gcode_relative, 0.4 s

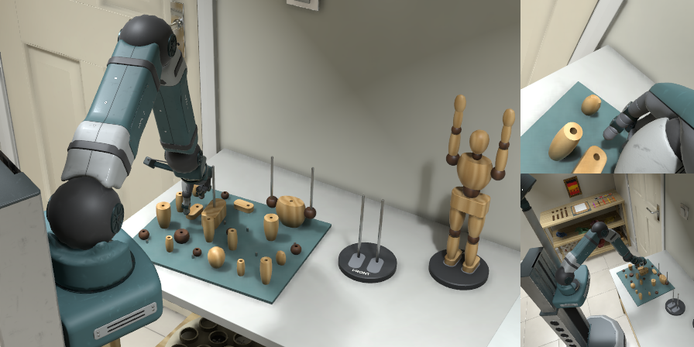R 498 378 44, -7 14 -99, 90 45 0, 35, tips 15 12 124, 15 81 125, 6 44 75. Camera -395 -1052 1194, 51 67 -54, 80 -60 0

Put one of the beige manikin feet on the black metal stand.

G91 G1 X-0.8 Y-1.0 Z-8.8 A0.0 B0.0 C0.0 S35.2
